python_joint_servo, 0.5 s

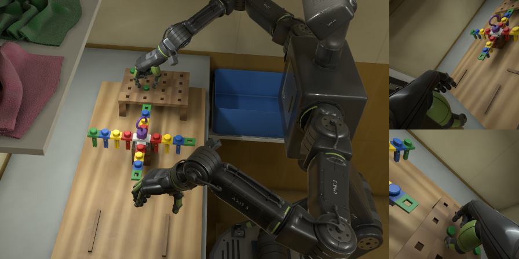R joints 98 58 -108 108 57 -54 59, 534 -259 114, 2 -1 -100, 100 6 2, 22, tips 15 21 124, 15 73 126, 6 43 74, -10 40 66, -21 39 60. L joints 96 84 -82 113 93 -67 4, 436 354 231, 0 2 -100, -90 44 1, 66, tips 15 -6 124, 21 -87 125, 4 -87 125, -13 -87 121, -27 -87 110. Torso joints 432. Base. Camera 388 1103 1161, -2 -74 -67, -100 -3 6
right.servo_j([1.709, 1.018, -1.887, 1.881, 0.997, -0.951, 1.031])
right.gripper.move(0.022)
right.move_thumb(0.015, 0.021, 0.124)
right.move_index(0.015, 0.073, 0.126)
right.move_middle(0.006, 0.043, 0.074)
right.move_ring(-0.010, 0.040, 0.066)
right.move_little(-0.021, 0.039, 0.060)
left.servo_j([1.680, 1.473, -1.424, 1.977, 1.626, -1.162, 0.066])
left.gripper.move(0.066)
left.move_thumb(0.015, -0.006, 0.124)
left.move_index(0.021, -0.087, 0.125)
left.move_middle(0.004, -0.087, 0.125)
left.move_ring(-0.013, -0.087, 0.121)
left.move_little(-0.027, -0.087, 0.110)
torso.move(0.432)
base.move(0.000, 0.000, 0.000)

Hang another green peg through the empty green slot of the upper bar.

right.servo_j([1.700, 1.022, -1.884, 1.855, 1.012, -0.957, 1.053])
right.gripper.move(0.021)
right.move_thumb(0.015, 0.022, 0.124)
right.move_index(0.015, 0.071, 0.126)
right.move_middle(0.006, 0.044, 0.074)
right.move_little(-0.021, 0.039, 0.059)
left.servo_j([1.681, 1.473, -1.423, 1.977, 1.627, -1.164, 0.067])
left.move_thumb(0.015, -0.006, 0.125)
left.move_little(-0.027, -0.090, 0.109)
